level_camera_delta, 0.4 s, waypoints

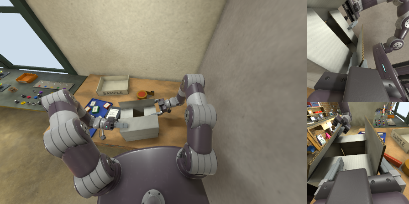R -25 652 418, -95 28 -17, -20 -6 98, 94. L -176 635 286, 99 16 -1, 11 -74 -66, 9. Base. Camera 860, 0 80 60, 100 0 0

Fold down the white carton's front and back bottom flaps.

R500483506496501498500 L499506505482498497491 B500500500
